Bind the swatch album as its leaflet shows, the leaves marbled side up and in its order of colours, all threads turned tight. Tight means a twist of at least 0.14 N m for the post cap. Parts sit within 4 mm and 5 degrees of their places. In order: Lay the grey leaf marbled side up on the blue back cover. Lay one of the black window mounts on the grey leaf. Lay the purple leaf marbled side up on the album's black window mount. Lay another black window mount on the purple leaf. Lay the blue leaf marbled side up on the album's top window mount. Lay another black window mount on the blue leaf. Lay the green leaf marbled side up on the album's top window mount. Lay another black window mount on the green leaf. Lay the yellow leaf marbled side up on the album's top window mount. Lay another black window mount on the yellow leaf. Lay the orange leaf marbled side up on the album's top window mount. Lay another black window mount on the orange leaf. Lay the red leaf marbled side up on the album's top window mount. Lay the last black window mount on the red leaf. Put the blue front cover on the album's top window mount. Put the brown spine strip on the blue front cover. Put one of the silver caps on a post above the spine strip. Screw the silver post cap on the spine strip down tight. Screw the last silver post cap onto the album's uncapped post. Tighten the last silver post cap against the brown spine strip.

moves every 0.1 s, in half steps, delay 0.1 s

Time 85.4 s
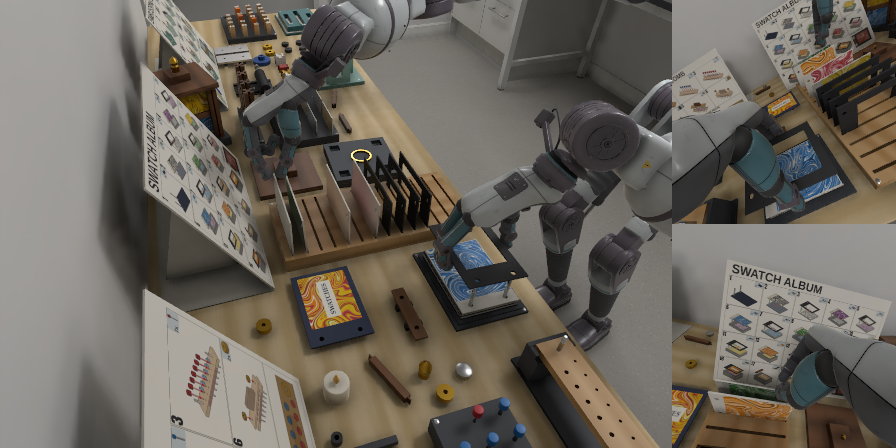C543 R472629427502595470400499492000t522545653i525572655m509554593e555586547 L559640387496600508596501530098t521504654i530384655m506386655e691624363

hold
R500514498 L500510498508500502500
R500526498 L500520498514500501500
R500528500502500498500 L498520498512500500500
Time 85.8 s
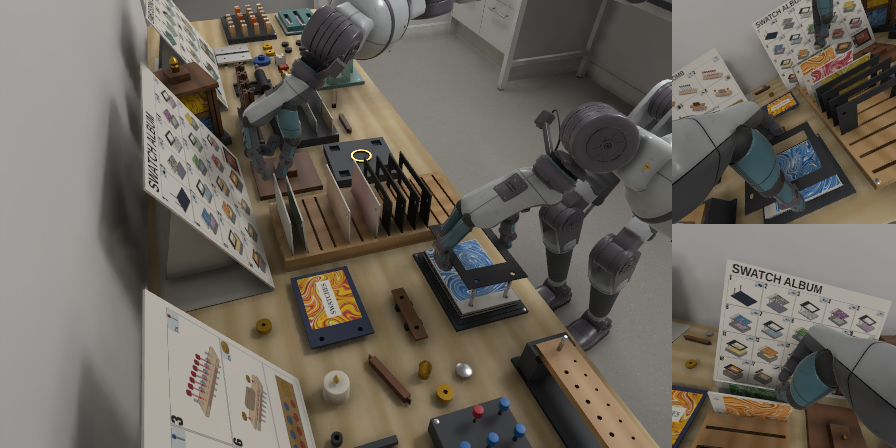C543 R472631426502595470400500492000t522545653i525572655m509554593e556587546 L559642387496599511596500530098t521504654i530384655m506386655e692625363

R498522500 L498512500e507500497
R496518499500500498500 L498504500
R496514501501500496500 L498500502
L498500500
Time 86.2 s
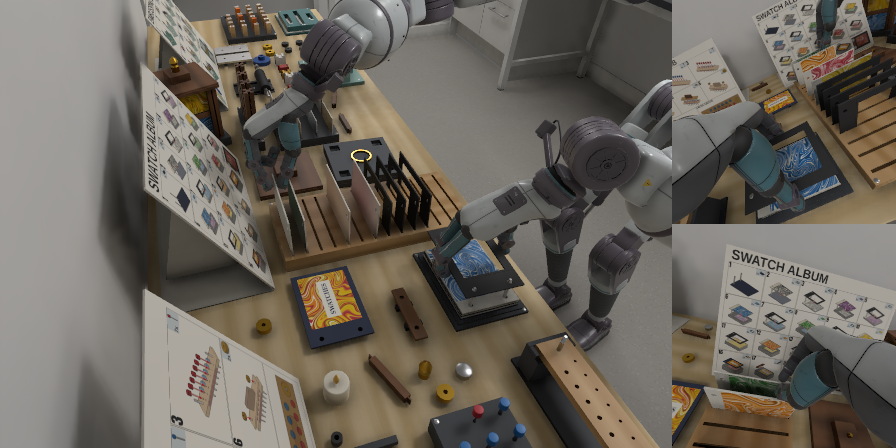C543 R472636426504596471400502492000t522545653i525572655m509554593e556589545 L558644387496599515595499530099t521504654i529384655m506386655e693625363

L500502498
L502502498
L504502501
L504502503
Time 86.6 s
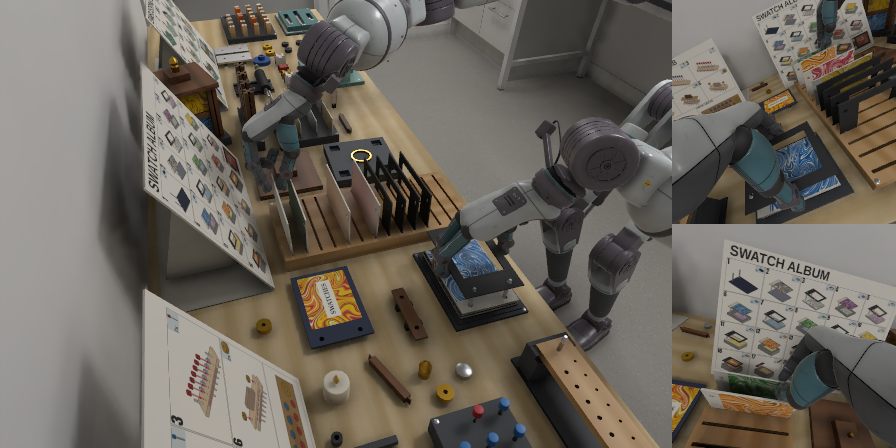C543 R472636426504596471400502492000t522545653i525572655m509554593e556589544 L558644387496599515595499530098t521504654i529384655m506386655e693625363

L501502504
L498506502
L498510500
L498508498
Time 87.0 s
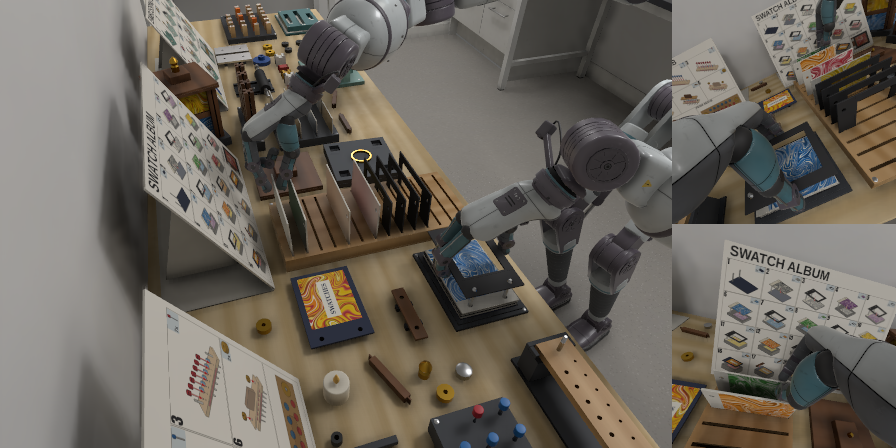C543 R472636426504596471400502492000t522545653i525572655m509554593e556589544 L559645387496599515596499530098t521504654i529384655m506386655e693626363

hold
hold
hold
R500502500t500502501i500496500 L500512500
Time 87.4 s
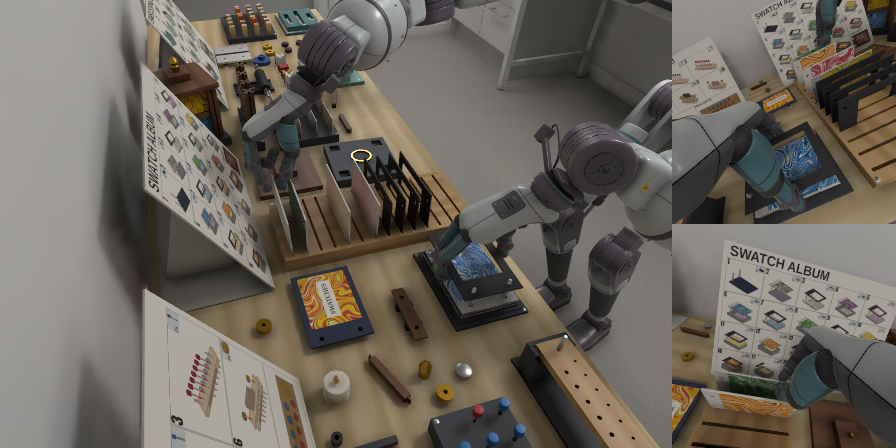C543 R472636426504596471400502492000t522545653i525572655m509554593e556589544 L558646387496599515596500530098t521504654i529384655m506386655e693626363

Rt499503501i500494500 L500524500
Rt499504500i500494499 L500526500502500500500
Rt500502499i500497499 L500518498t500485502i501512501m499503500
Rt501508497i501492497m500500498 L500510498
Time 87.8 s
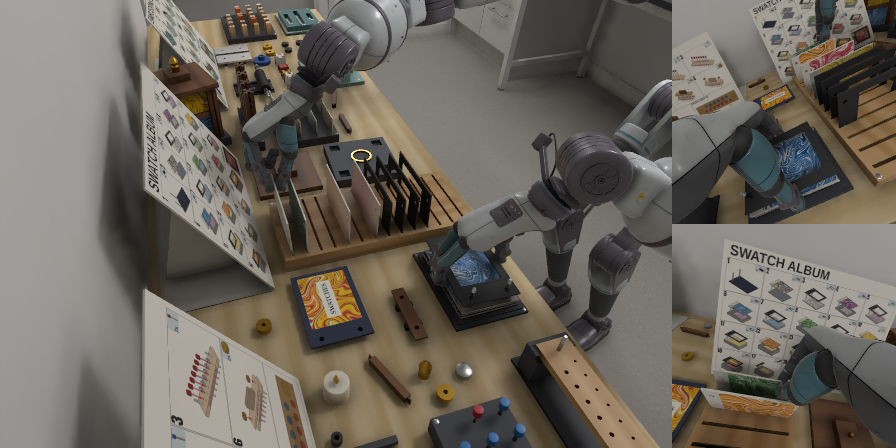C543 R472636426504596471400502492000t521547653i525567655m509554593e556589544 L558651387496599516596499530099t521504654i530384655m506386655e695628364

Rt502514495i503486495m500499496
Rt502519493i503482493
Rt502518494m500500496
Rm500500496 Lt500488502i500509501m500502500
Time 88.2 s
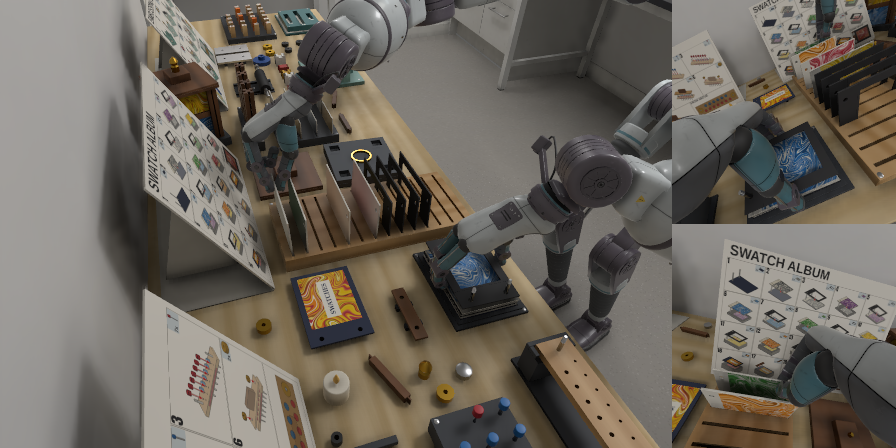C543 R472636426504596471400502492000t521549653i525566655m509554588e556589544 L558651387496599516596500530099t521504654i531385655m505386655e695628364

Rm500500496 Lt500496501i500503500m500501500
Rm500500496 Lt500501500i500499500m500499500
hold
Rm500500496 Li500499500m500499500
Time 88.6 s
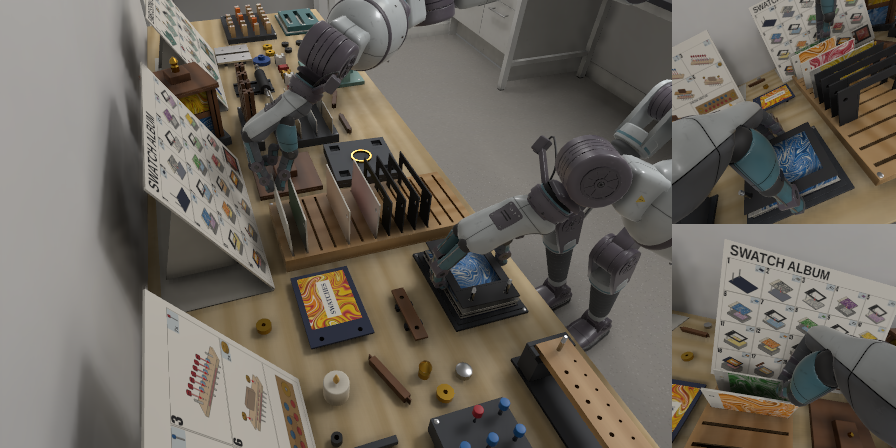C543 R472636426504596471400502492000t521549653i525566655m509554583e556589544 L558651387496599516596500530102t521506654i531383655m505385655e695628364

Lt501500500m500499500
Rm500501497 Lt500502499i500497500m500496500
Lt500507498i500491500m500491500
Lt500512495i499490499m500486499
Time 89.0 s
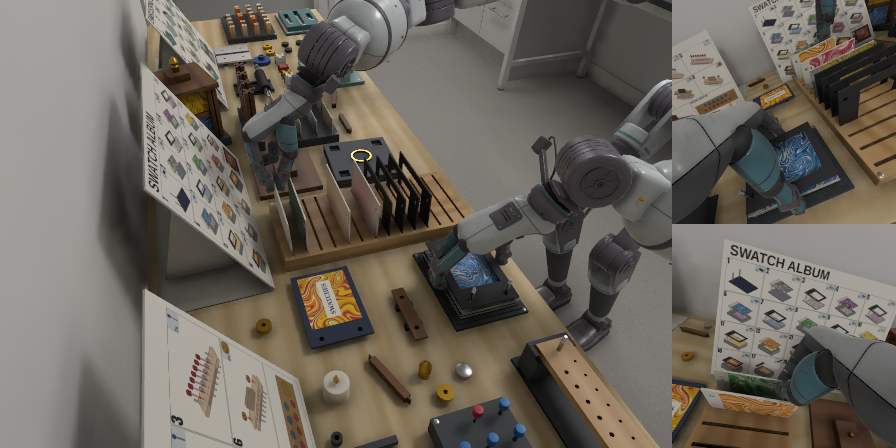C543 R472636426504596471400502492000t521549653i525566655m509555580e556589544 L558651387496599516596499530110t521509653i531377655m505380655e695628364

Lt501513494i499489496m500485497
Lt500514493i499490495m500487496
Lt500509495i500489494m500491496
Lt500504498i500490495
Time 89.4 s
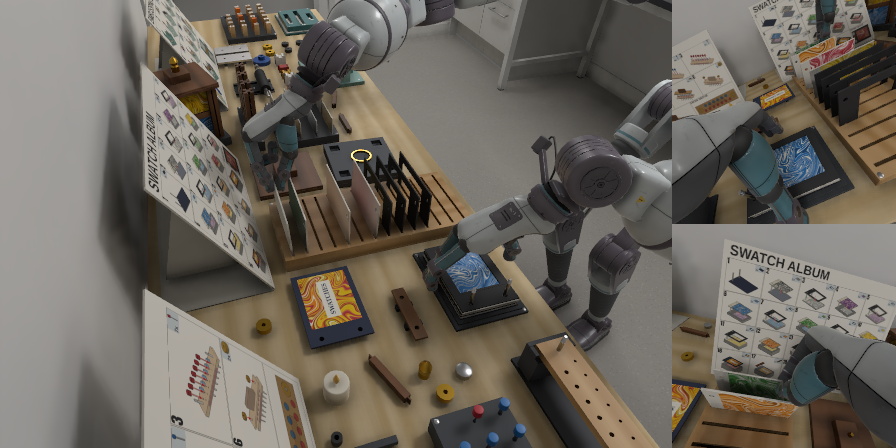C543 R472636426504596471400502492000t521549653i525566655m509555579e556589544 L558651387496599516596499530119t521525646i530366652m505362651e695628364

Lt500499500
R500496500 Lt500498501
R502476500500500502500e497484506 Lt500497501
R502454500e496474509
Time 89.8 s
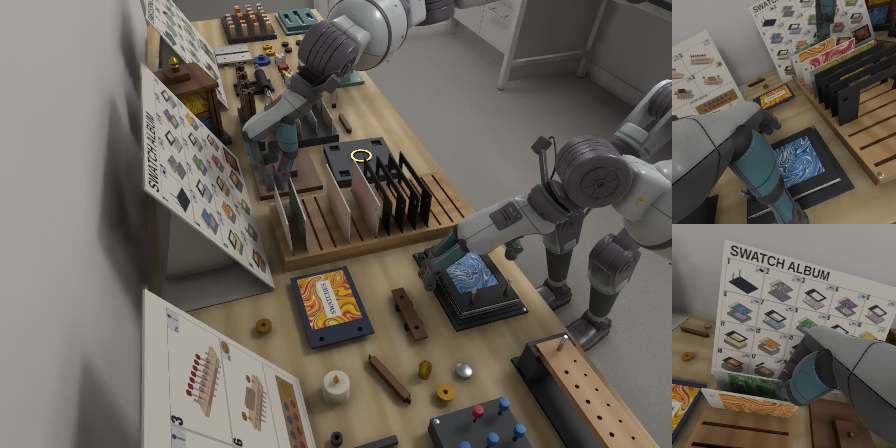C543 R472635426504596471400501492000t521549653i525566655m509555579e556588545 L558651387496599516596499530119t521523646i530361649m505361650e695628364

R504432501497500504500e493468513
R506420503 L502496502
R502406502 L500470500500500502500
R504402499 L502444500497498506500
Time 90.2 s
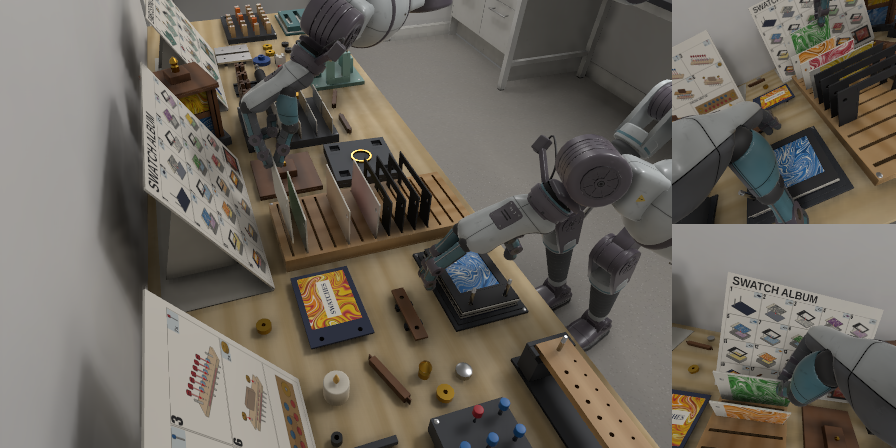C543 R472615427502595469400499492000t521549653i525566655m509555579e555580547 L558647387494599515595501530119t521522646i530361649m505361649e694627364

R517410495503500494500e496448489 L504432501493498517500
R536426491505500487500 L507434504487498526500
R560460483507500477500 L510442502484498531500
R580496477508502469500 L508448502483498533500
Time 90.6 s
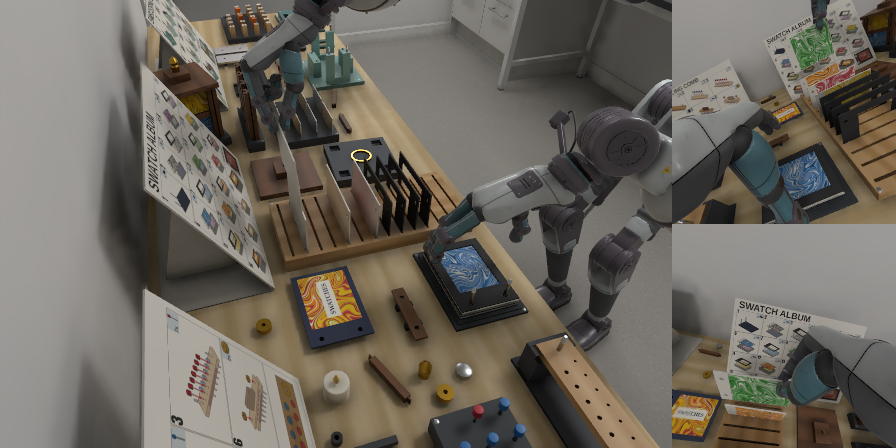C543 R481602425511595472401509492000t521549653i525566655m509555579e554572543 L559634387478597507593519530119t521522646i530361649m505360649e700626362

R589512475511502465500 L506454503485498534500
R589514475511500465500 L506454503483496533500
R589514475511500465500e507500463 L508454502483496535500
R591514475511502465500e508498461 L507454504483498535500
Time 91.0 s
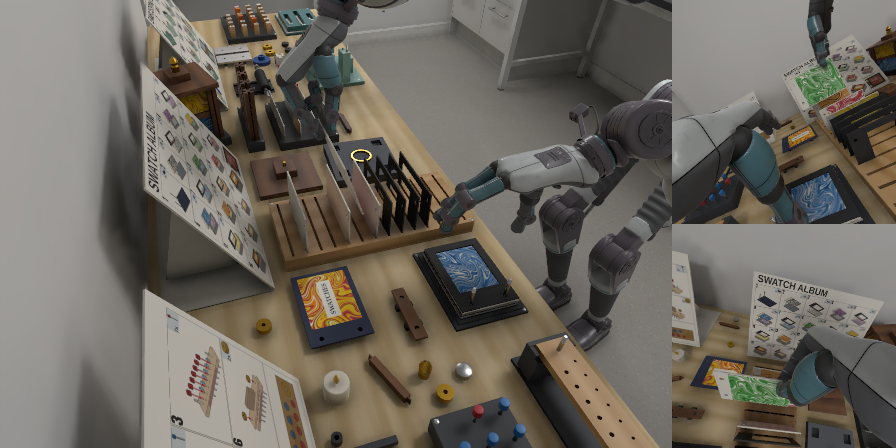C543 R504605419536591479407536496000t521549653i525566655m509555579e555572536 L559622387451587493583549528119t521522646i530361649m505360649e708630363

R589512471509502467500e508502459 L506454503483498533500
R587512460508500471500e511508453 L504456503483498533500
R580514446506500481500e513508445 L502458502483496535500
R572512433504500489500t504517494m500501499e517506444 L495464503483496535500
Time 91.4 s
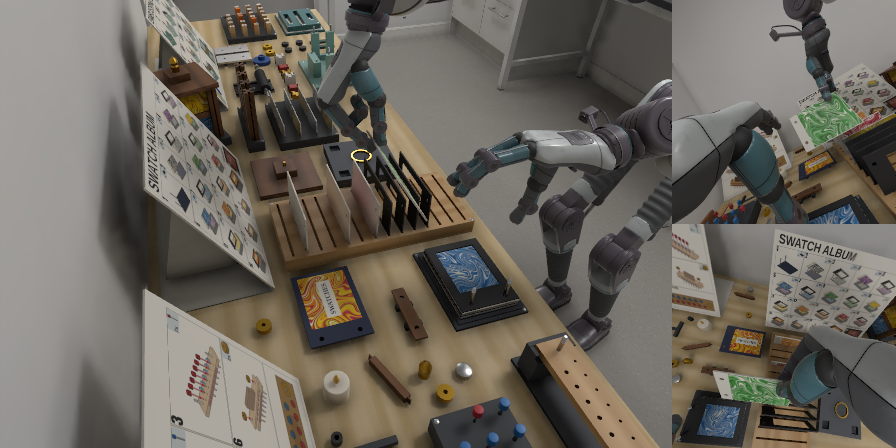C543 R520606412550584482414551498000t521549653i525566655m509555579e557573527 L559612387434573483569568523119t521522646i530361649m505360649e714636367

R564508431e517502444 L474486507486498530500
R555508439e516502452 L455508514487498524500
R535506456 L455518512491498517500
R519504475 L467518510496498509500
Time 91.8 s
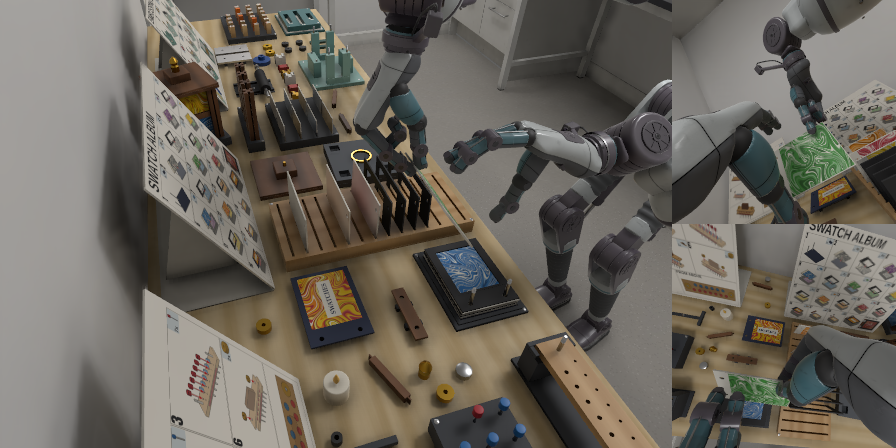C543 R532608399552584483415553499000t521549653i525566655m509556579e561573517 L552611389423558475556581517119t521522646i530361649m505360649e710648377

R510500490 L483510505499500506500
R505500497 L493504503
hold
hold
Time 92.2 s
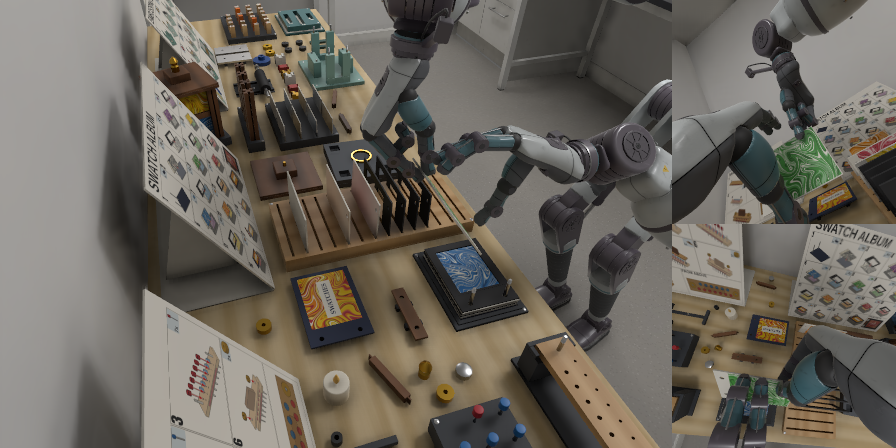C543 R534608397552583483415553499000t521549653i525566655m509556579e561574515 L550612389421556475554583516119t521522646i530361649m505360649e708651380

hold
hold
L482514497t500500501i500504502m501502501e491500504
L467524491500502502500t500496503i500508504m501506503e482506511
L471522492t500493505i500510505m500509505e484508511
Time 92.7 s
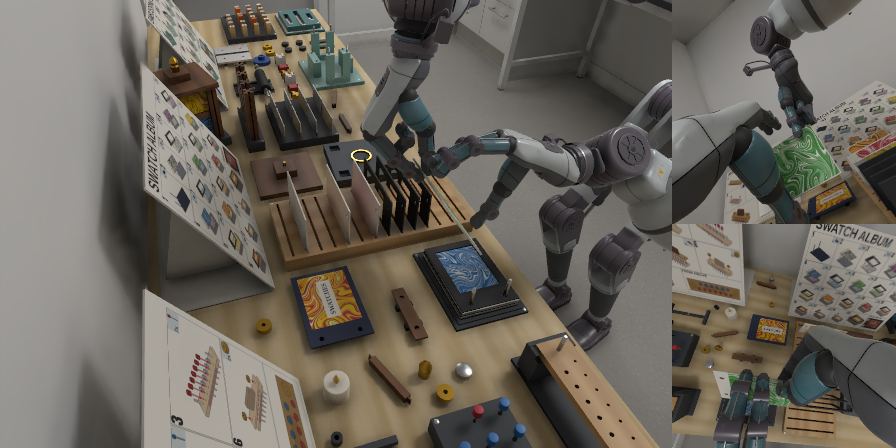C543 R534608397552583483415553499000t521549653i525566655m509556579e561573515 L546615388421556476553583516119t521522647i530365651m506363651e706651381

L482514497t500490505i500511504m500510504e491506506
Lt500489504i500511502m500511502
Lt500489502i500509500m500511500
Lt500490501i500504500m500511500
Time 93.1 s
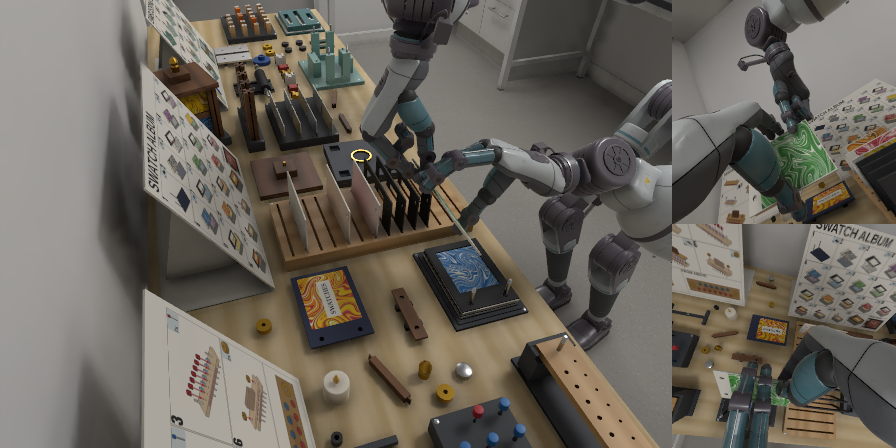C543 R534608397552583483415553499000t521549653i525566655m509556579e561573515 L544616388420555476553583516110t521509653i529379655m506377654e705652382

L500500498502500500500t500495500i500505500m500505500
Lt500499500i500502500m500500501
Lt500493502i500505501m500501500
Lt500485502i500509501m500504500
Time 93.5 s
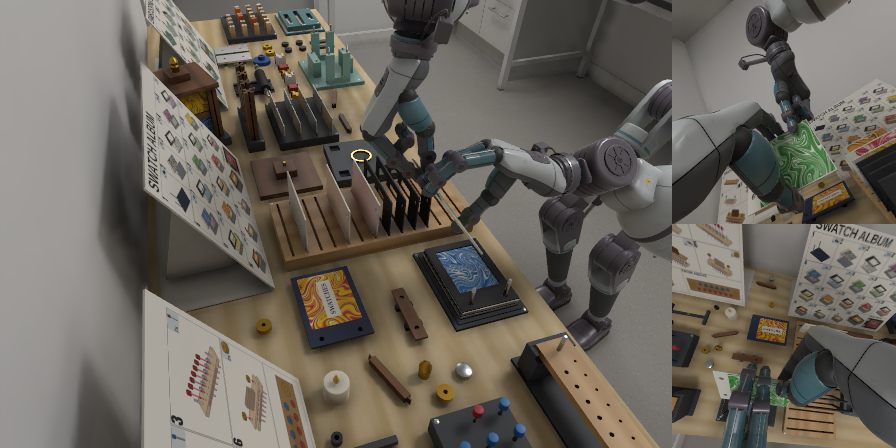C543 R534608397553583483415553499000t521549653i525566655m509556579e561573515 L544617388420555476553583516102t521505653i529383655m506381655e705652382

Lt501479502i500512501m500506499
Lt501481502i500512501m500506500
Lt501481502i500513501m500506500
Rt502513495i502487495
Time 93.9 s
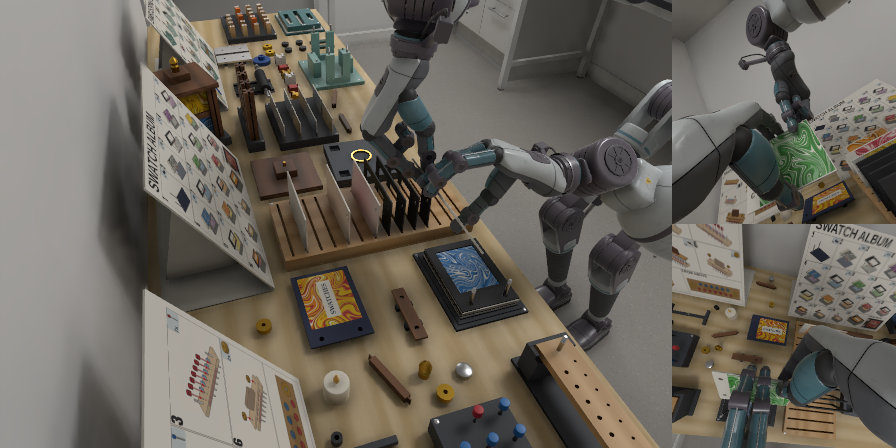C543 R534608397552583483415553499000t521549653i525566655m509556579e561573515 L544617388420555476553583516099t521503654i530384655m506383654e705652382

Rt501504499i501496499
Rt500499500i500501500
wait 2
Rt501499500i500501500
Rt501498500i500502500
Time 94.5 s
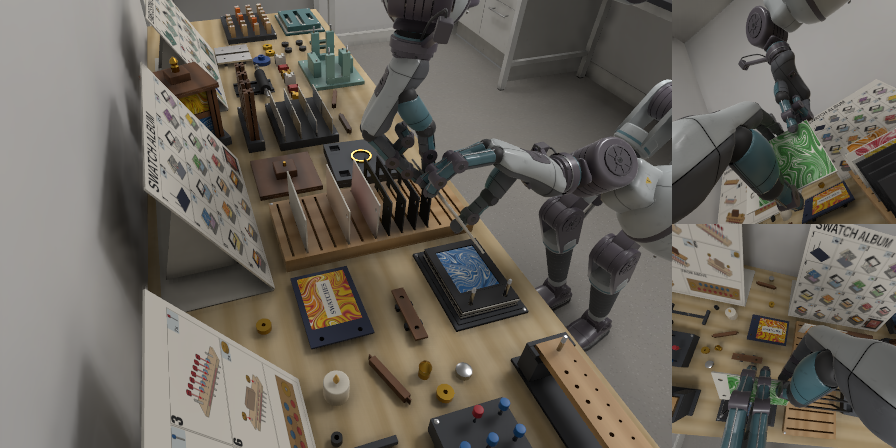C543 R534608397553583483415553499000t521547653i525568655m509556579e561573515 L544616388420555476553583516098t521503654i530384655m506384654e705652382

Rt501498500
Lt502481501
Rt499500500
Rt500501500
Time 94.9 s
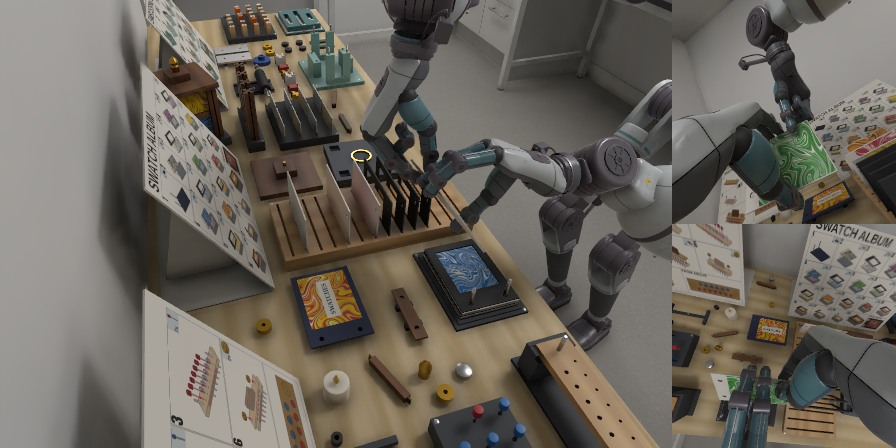C543 R534608397553583483415553499000t522545653i525570655m509556579e561574515 L544616388420555476553583516098t521502654i530383655m506384654e705652382

hold
R498496502 L502504500
R488482510500500502500 L513516498501500496500t502483502i499513501
R481472525499500506500 L524528494504500491500
R491492555495498515500 L522526494508500481500t501484502i499512501m500504500
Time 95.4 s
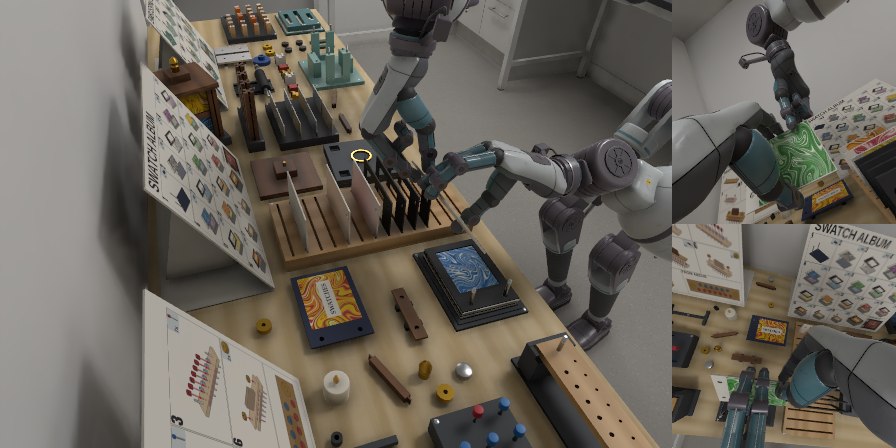C543 R532606399552584483415552499000t522546653i525570655m509556579e560572518 L545619387422557477555582517098t522502654i530383655m506384654e708651381

R507520581493498525500t500499500i500501500m500498504 L516520499510502471500
R512536596492498529500m500496507e473534629 L512514502511502465500t500482501i500513501
R514538596492498529500m500499510e482532633 L512516500513500464500
R516540593493498527500m500500508e491534629 L513516496513500464500
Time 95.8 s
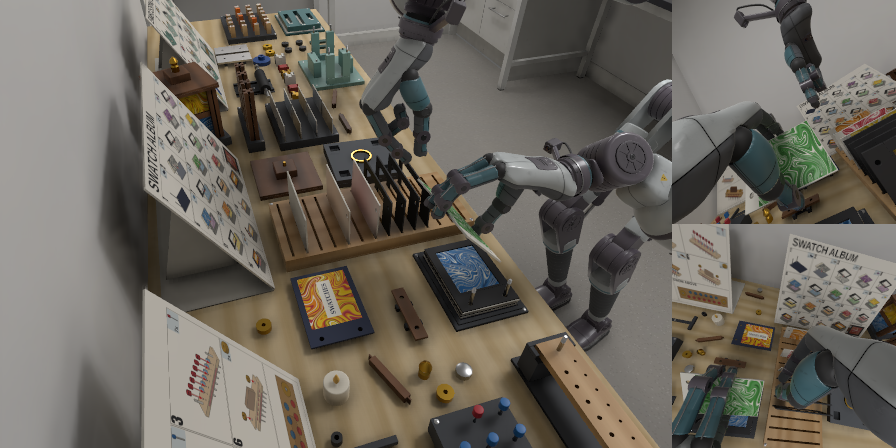C543 R532610416534592479406534495000t521545653i525571655m509553584e555579544 L549624387435574482570567522098t522502654i530383655m506384654e707640370

R517540591493498527500m500502506e499530620 L513516494513502466500
R514540593493498527500m500501504e505528619 L513514496513502466500t501484502i499512501
R515540591493498525500e511526612 L513514498513500466500t501485502m500503500
R512548574494498521500e515528591 L511516498513500464500t500486502i500511501
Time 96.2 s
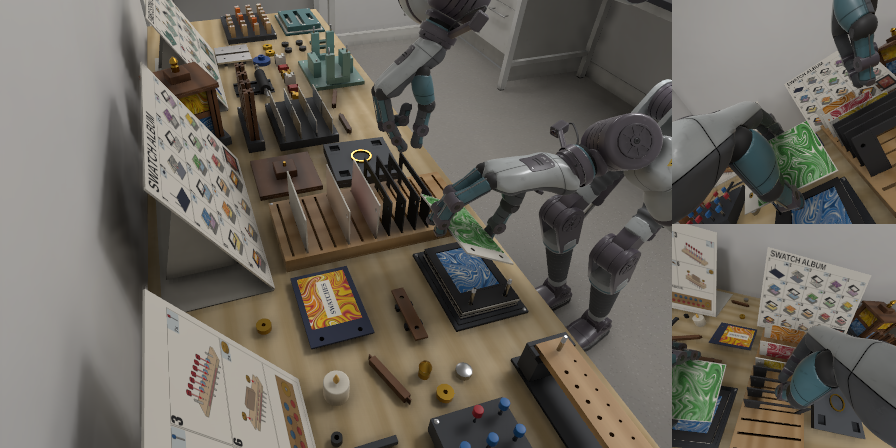C543 R534618436514595473401512493000t521545653i525571655m509554592e555585570 L553629387456589490585545527098t522502653i529383655m506385654e702630364

R508550551495498515500e514524562 L511516498513500466500t500484502
R503544525e510520533 L511518496513500466500t500482501i500513501
R501530506 L511522496513502466500m500504500
R498514500 L507522495510502469500
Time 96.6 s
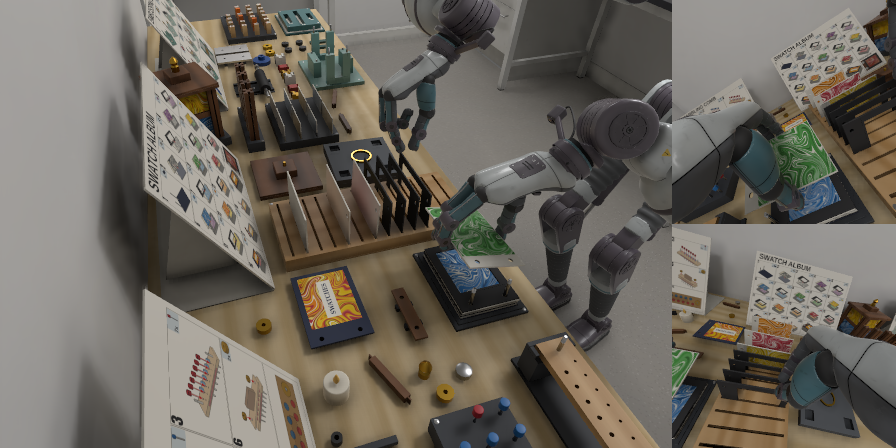C543 R535628445505595470400503492000t521545653i525571655m509554593e558590579 L557633387480598500593519531098t521502654i530383655m506384654e695624362

L507526497509500473500t501482502
R500502500 L504526499505500485500t501484502i499512501m500503500e488492500
L502524500
L500516498
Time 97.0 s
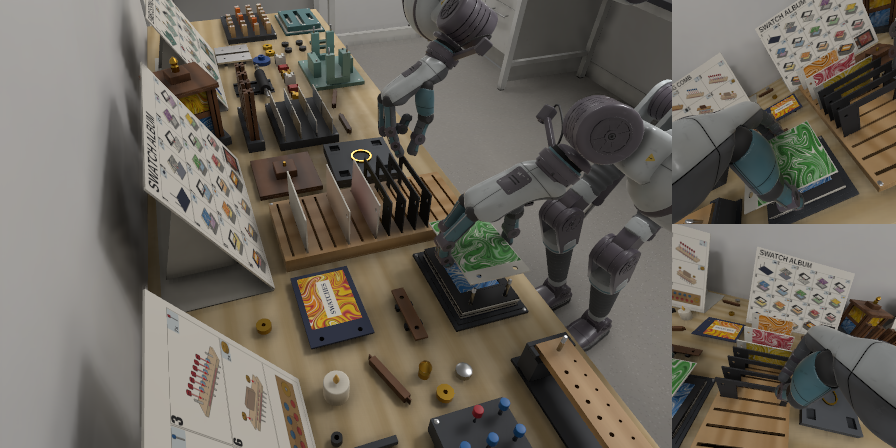C543 R535629445505595470400503492000t521545653i525571655m509554593e558590579 L559640387495600505595503530098t521502654i529383655m506385654e692623362

Lt501482501i500513501
hold
hold
R500512500 L500510500508500502500
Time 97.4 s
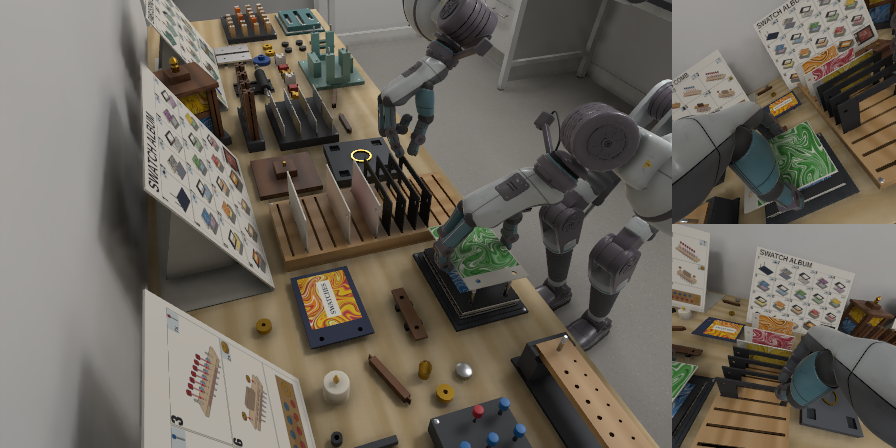C543 R535629445505595471400503492000t521545653i525571655m509554593e558590579 L559641387495600505595503530097t521502653i530383654m506384654e692623362

R502524500500500502500 L500520498514500503500t501485502i499512501
R502528500 L500520498t501486502i499511501
R502520500499500504500 L500512500t501487502m500502500
R504514503499500506500 Lt501485501m500503500
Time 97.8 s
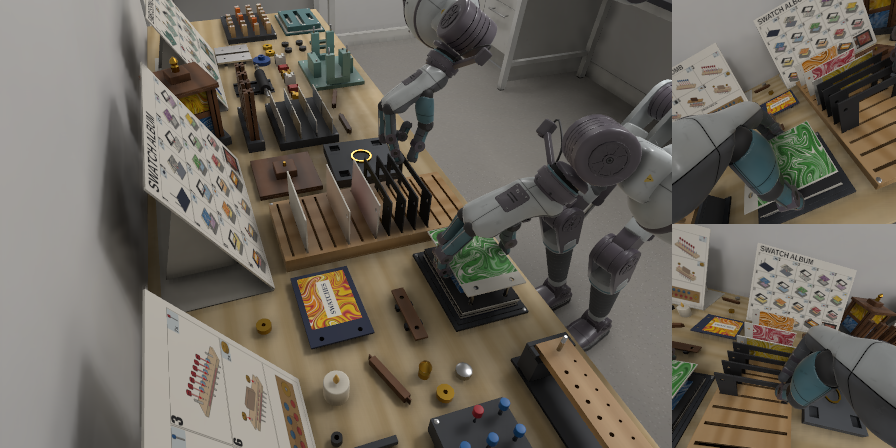C543 R536634445504595470400501492000t521545653i525571655m509555593e559593580 L559644387494599511595502530098t521502654i529383654m506385654e694625363

R506510503499500506500 L498502502t501482501i500513501
R506506501499502506500 L498502500m500504500
R506506501499502506500 L501502496t501483502
L503502496t501485502i500512501m500503500
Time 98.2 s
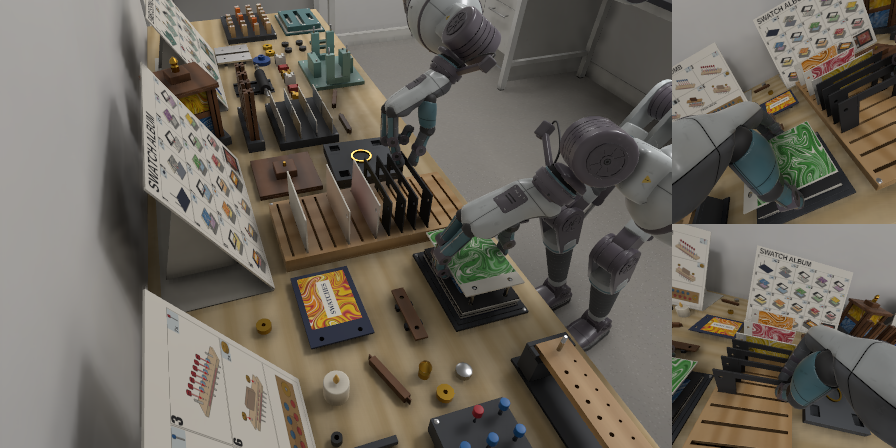C543 R537636446499595469400497492000t521545653i525571655m509555593e559595580 L559645387494599511595502531097t521502653i529383654m506385654e694626363

L504502499t501486502i500511501
L504502503m500502500
L501502504t501483501i499513501m500503500
L498506502
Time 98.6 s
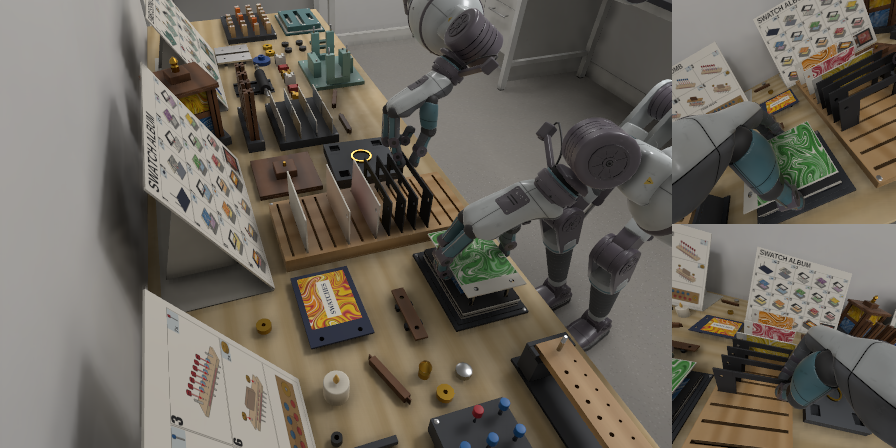C543 R537636446499595469400496492000t521545653i525571655m509555593e559595581 L559645387494599511595502531097t521502654i529383654m506385654e694626363

L498510500t501482501i499514501
Lt501483501
L500502500t501485502i500512501
Lt501486502i500511501m501502500
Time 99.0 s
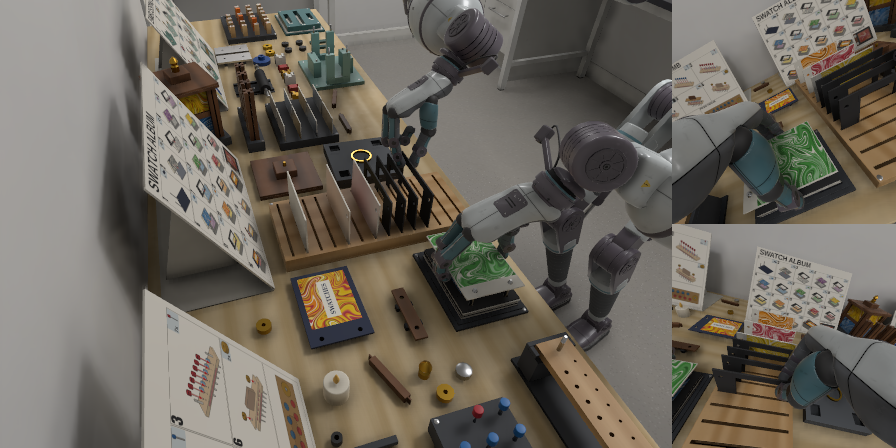C543 R537636446499595469400496492000t521545653i525571655m509555593e559595581 L559646387494599511595502531097t521502653i529383654m506385654e694626363

Lt501488501i500510501
Lt501487501i499511501
Lt501484501i499513501m500503500
Lt501485502i499512501m500502500
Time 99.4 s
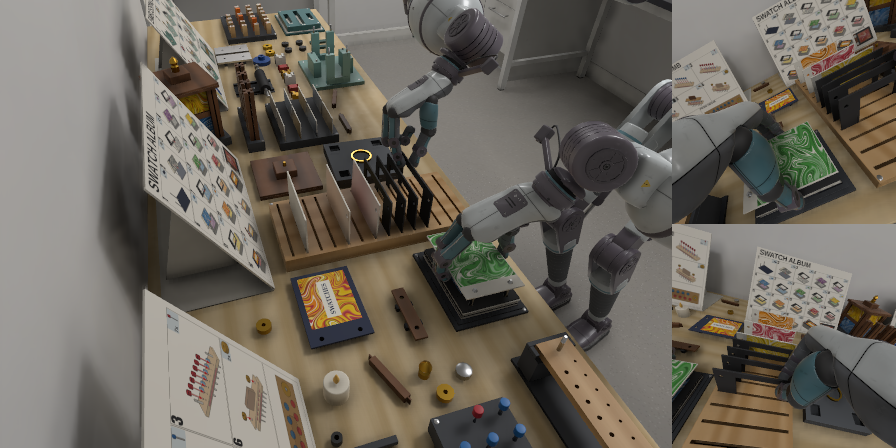C543 R537636446499595469400496492000t521545653i525571655m509555593e559595581 L559646387494599511595502531097t521502653i529383654m506385655e694626363

Rt500502500i500497500 L500502500502500500500t501487502i500510501
Rt500504500i500495500 L500512500504500501500t501488501
Rt500504500i500494500 L500520498506500501500t501487501i500511501
Rt500504500 L500520498506502501500t501484501i500512501
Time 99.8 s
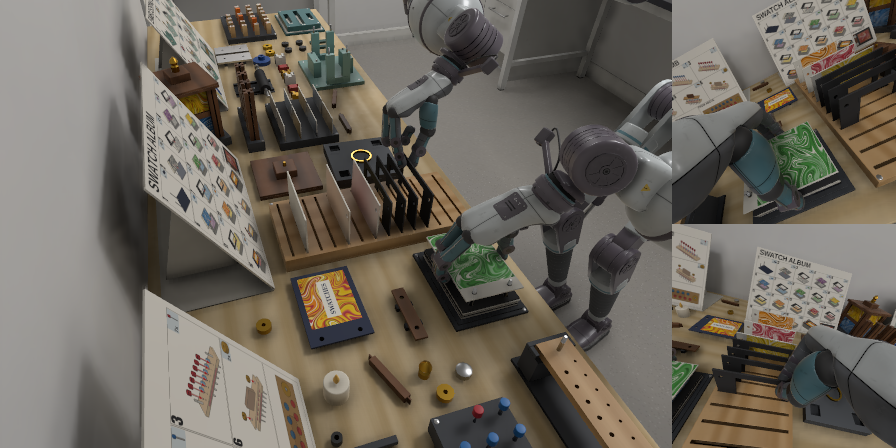C543 R537636446499595469400496492000t521547653i524568656m509555593e559595581 L559649387494599514595502531098t521502653i530383654m506385655e695627364

Rt500504499i501494498m500500499 L500512498t501486502
Rt501511496i502487495m500500496 L500506500502500500500t501487502i499510501
Rt502518493i503482492 Lt501488502m500501500
Rm500500496 Lm500502500
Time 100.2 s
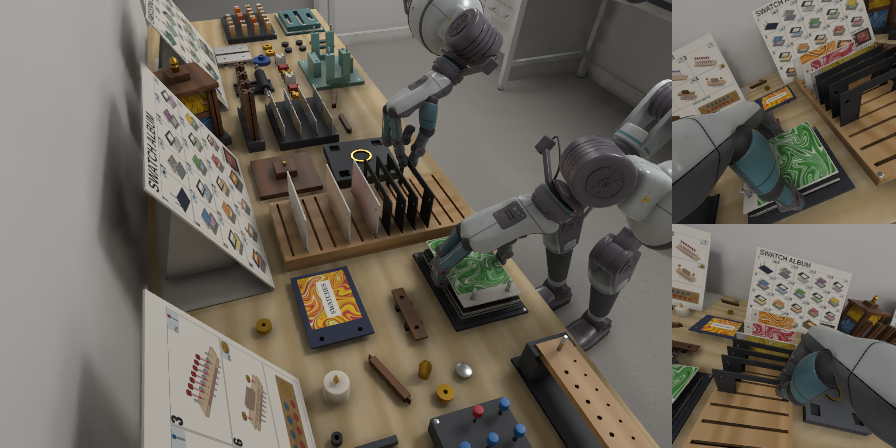C543 R537636446499595469400496492000t521549653i525566655m509555589e559595581 L559650387493599516595502530098t521503654i529383654m506385654e696628364

Rt502518493i503482493m500500496 Lt501484501i500512501m500503500
Rt502517494m500500496 L500500500t501489501i500508501m500502500
Rm500500496 Lt500498500i500502500m500501500
Lt500501500i499500500m500499500
